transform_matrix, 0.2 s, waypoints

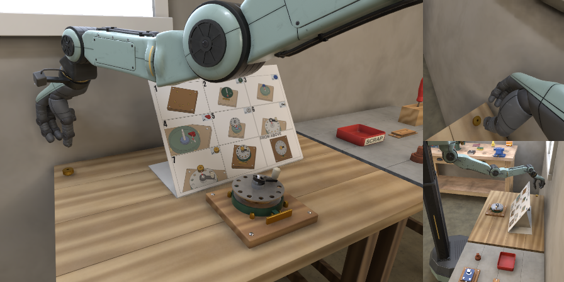R 912 87 107, 4 0 -100, 99 11 4, 36, tips 20 29 149, 31 84 150, 8 84 150, -13 48 79. Base. Camera 198 364 365, 58 -72 -37, -77 -63 1
matrix: -0.105 0.994 0.037 0.912 0.994 0.105 -0.001 0.087 -0.005 0.036 -0.999 0.107; gripper: 0.036; thumb: 0.020 0.029 0.149; index: 0.031 0.084 0.150; middle: 0.008 0.084 0.150; ring: -0.013 0.048 0.079
base: 0.000 0.000 0.000

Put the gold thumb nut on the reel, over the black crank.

matrix: -0.105 0.994 0.037 0.912 0.994 0.105 -0.001 0.087 -0.005 0.037 -0.999 0.088; thumb: 0.020 0.029 0.148; ring: -0.013 0.049 0.079
